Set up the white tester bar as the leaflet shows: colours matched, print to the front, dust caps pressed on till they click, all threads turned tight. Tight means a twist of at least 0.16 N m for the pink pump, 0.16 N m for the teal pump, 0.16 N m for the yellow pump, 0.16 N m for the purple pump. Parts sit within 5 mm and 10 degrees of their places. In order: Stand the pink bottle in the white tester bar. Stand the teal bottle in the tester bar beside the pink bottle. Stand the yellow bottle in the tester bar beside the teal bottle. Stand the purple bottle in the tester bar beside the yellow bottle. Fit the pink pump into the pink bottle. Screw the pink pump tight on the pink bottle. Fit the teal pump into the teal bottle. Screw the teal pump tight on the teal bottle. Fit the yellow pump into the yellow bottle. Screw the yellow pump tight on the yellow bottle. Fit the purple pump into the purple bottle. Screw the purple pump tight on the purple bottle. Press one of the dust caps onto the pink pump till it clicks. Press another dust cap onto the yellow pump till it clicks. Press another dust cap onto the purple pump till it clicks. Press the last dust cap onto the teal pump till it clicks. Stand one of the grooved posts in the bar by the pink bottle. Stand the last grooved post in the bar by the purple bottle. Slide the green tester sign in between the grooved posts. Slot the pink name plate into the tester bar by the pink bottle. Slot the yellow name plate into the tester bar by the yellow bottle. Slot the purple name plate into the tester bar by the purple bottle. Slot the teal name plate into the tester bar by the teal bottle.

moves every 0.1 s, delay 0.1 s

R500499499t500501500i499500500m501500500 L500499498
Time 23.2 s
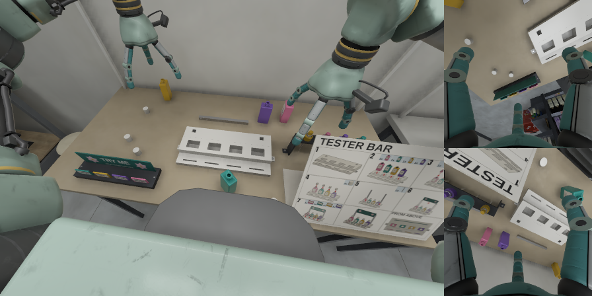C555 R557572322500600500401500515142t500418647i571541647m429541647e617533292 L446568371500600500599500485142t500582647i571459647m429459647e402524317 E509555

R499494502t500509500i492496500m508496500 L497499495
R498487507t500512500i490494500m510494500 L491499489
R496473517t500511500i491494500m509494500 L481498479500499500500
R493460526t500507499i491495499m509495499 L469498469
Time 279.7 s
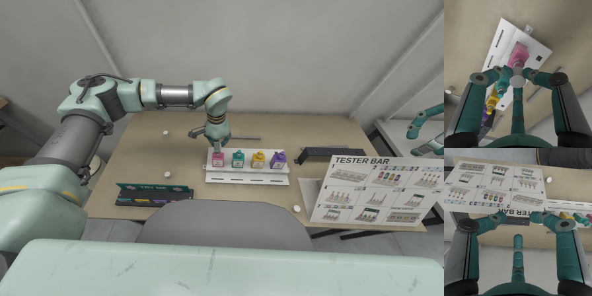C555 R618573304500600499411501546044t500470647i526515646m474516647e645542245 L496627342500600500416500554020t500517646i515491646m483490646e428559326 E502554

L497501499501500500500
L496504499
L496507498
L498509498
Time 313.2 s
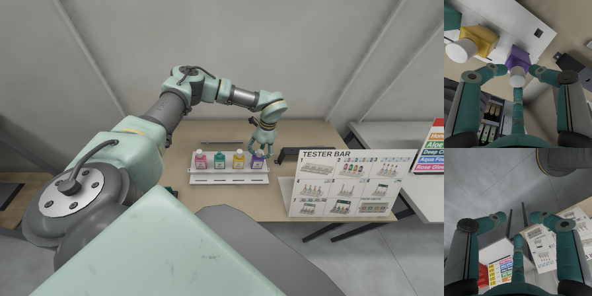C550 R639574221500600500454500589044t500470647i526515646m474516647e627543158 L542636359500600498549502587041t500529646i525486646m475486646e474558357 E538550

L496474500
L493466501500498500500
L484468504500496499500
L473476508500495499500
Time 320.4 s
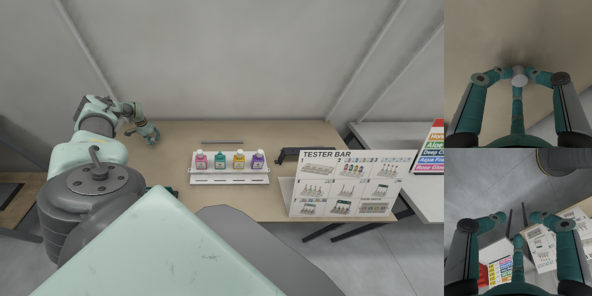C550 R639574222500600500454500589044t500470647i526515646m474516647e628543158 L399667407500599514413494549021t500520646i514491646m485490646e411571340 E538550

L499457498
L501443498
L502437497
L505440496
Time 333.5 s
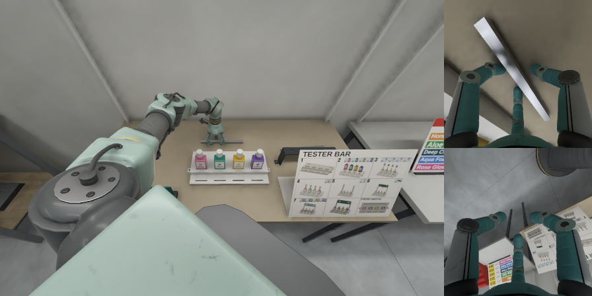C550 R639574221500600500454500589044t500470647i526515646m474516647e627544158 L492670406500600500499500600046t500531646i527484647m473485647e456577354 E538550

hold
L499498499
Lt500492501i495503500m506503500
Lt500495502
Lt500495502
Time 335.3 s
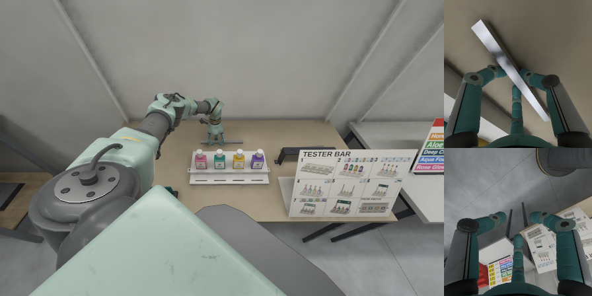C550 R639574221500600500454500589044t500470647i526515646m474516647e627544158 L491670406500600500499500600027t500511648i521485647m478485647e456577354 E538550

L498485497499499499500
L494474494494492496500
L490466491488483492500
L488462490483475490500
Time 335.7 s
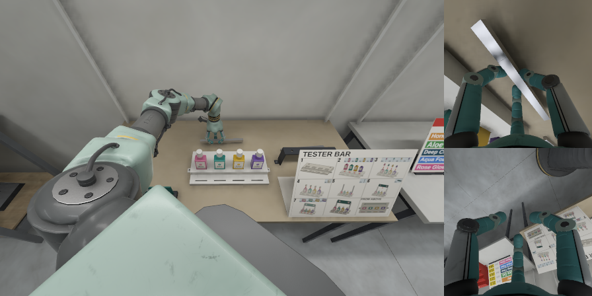C550 R639574221500600500454500589044t500470647i526515646m474516647e627544158 L490664404502600496493504600026t500511648i521485647m478485647e453574354 E538550

L487463489480471489500
L488465490478468489500
L489468490477468489500
L490470491477468491500
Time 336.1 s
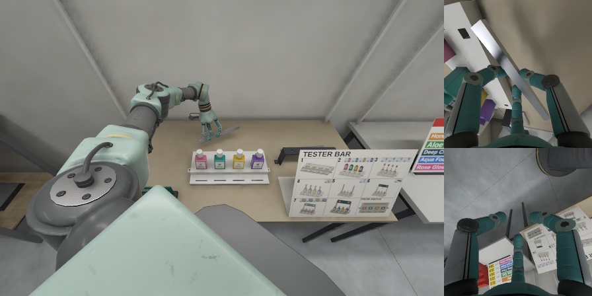C550 R639574221500600500454500589044t500470647i526515646m474516647e627544158 L487652401519596478464527589026t500511648i521485647m478485647e446570355 E538550

L490472491477468492500
L490472491476468493500
L490474490475469493500
L491474489475470493500
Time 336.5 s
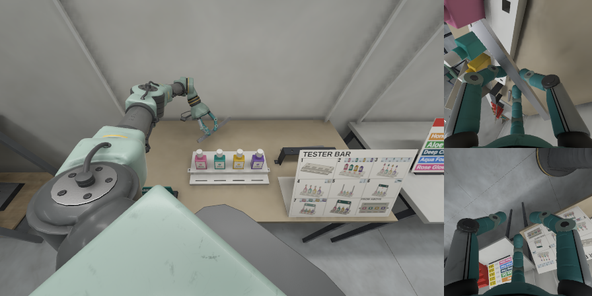C550 R639574221500600500454500589044t500470647i526515646m474516647e627544158 L484640397544582463435558550026t500511648i521485647m478485647e442570354 E538550

L490475488475470494500
L490475487474470495500
L490475486473471495500
L490476484472472494500
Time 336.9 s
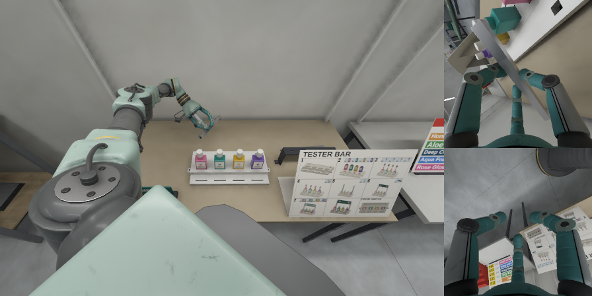C550 R639574221500600500454500589044t500470647i526515646m474516647e627544158 L482631394565565460430571501026t500511648i521485647m478485647e433570352 E538550

L490477482472472494500
L490478479472473494500
L490478477471474493500e454490475
L490479474470475492500e457487475
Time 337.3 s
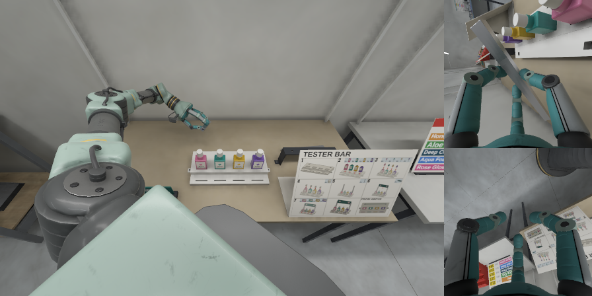C550 R639574221500600500454500589044t500470647i526515646m474516647e627544158 L479623389580548465441569458026t500511648i521485647m478485647e417569345 E538550

L490481472469475492500
L489482468469476491500
L489483465469478490500
L488483463470481489500
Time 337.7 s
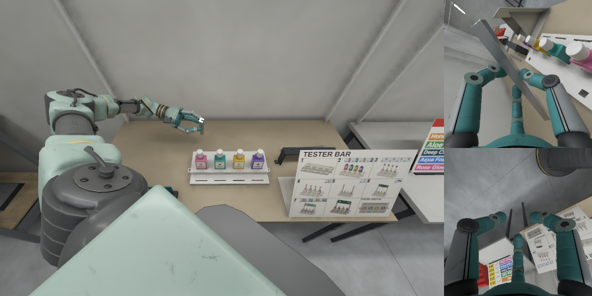C550 R639574221500600500454500589044t500470647i526515646m474516647e628544158 L476615378595526481471545416026t500511648i521485647m478485647e401563334 E538550

L489485466473484489500
L490493479478488491500
L491503495483492492500
L494514513484494492500
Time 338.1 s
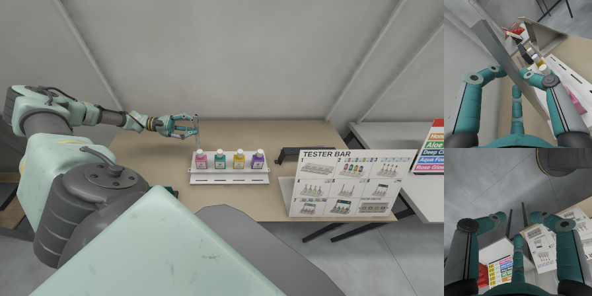C550 R639574222500600500454500589044t500470647i526515646m474516647e628544159 L472611368599509494493517402026t500511648i521485647m478485647e391556326 E538550

L496521522485494492500
L498523520489495494500
L498520512
L499513504498499499500
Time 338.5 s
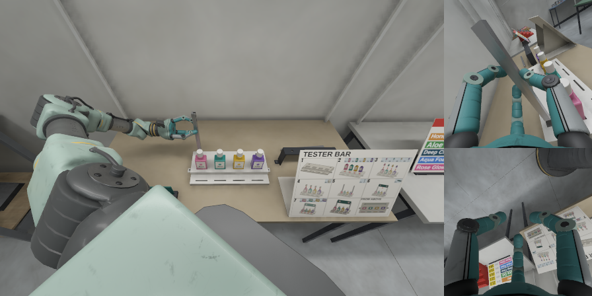C550 R639574222500600500454500589044t500470647i526515646m474516647e628544158 L470618375600500500500500400026t500511648i521485647m478485647e396564330 E538550

hold
L500499498500500500500
hold
hold
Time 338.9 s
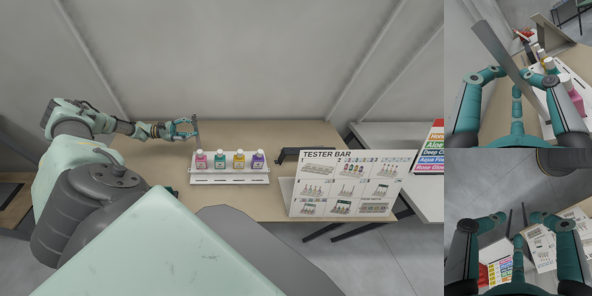C550 R639574222500600500454500589044t500470647i526515646m474516647e628544158 L470621376600500501501499400026t500511648i521485647m478485647e398568331 E538550

L499502500501499501500
L498505499
L498505499501499501500
hold
hold
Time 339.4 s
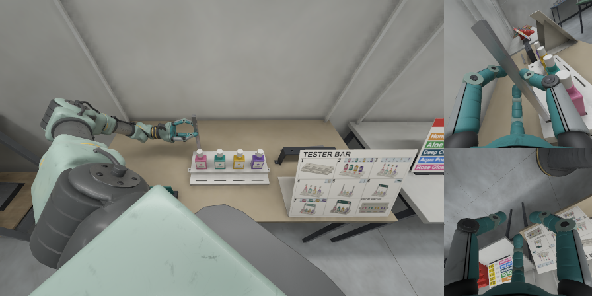C550 R639574222500600500454500589044t500470647i526515646m474516647e628544158 L470623376600501502502500400026t500511648i521485647m478485647e398568331 E538550

hold
L500500498
L500501498
L500503498
L499503499
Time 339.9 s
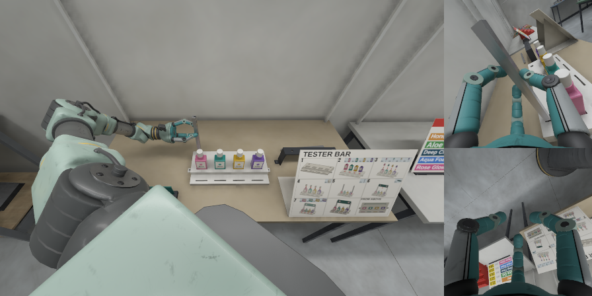C550 R639574222500600500454500589044t500470647i526515646m474516647e628544158 L470623376600501502502501400026t500511648i521485647m478485647e398568331 E538550

L499504499
L500503499
hold
hold
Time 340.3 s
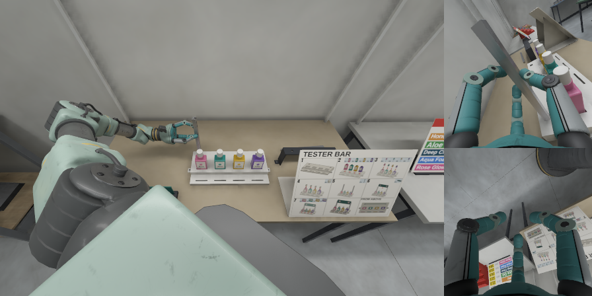C550 R639574222500600500454500589044t500470647i526515646m474516647e628544158 L470625376600501502502500400026t500511648i521485647m478485647e399570332 E538550

hold
L499504499
L499510499
L500515499
L500516498
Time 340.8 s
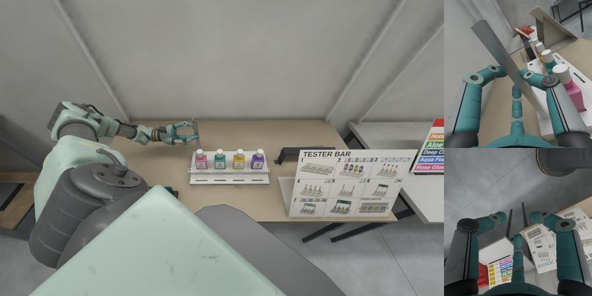C550 R639574222500600500454500589044t500470647i526515646m474516647e628544158 L470627376600501502502501400026t500511648i521485647m478485647e400571332 E538550

L500514499
L500510499
L500504499
L499502498500499500500
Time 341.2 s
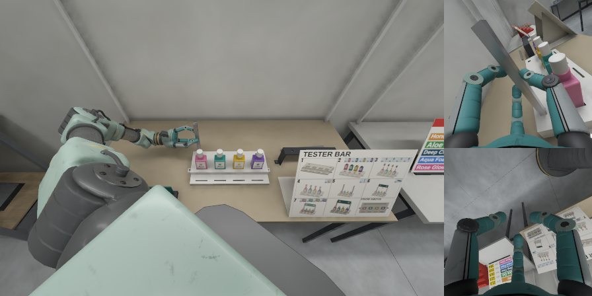C550 R639574222500600500454500589044t500470647i526515646m474516647e628544158 L470633376600501502502501400026t500511648i521485647m479485647e403576333 E538550

hold
hold
hold
Lt500505499i506496500m494497500
hold
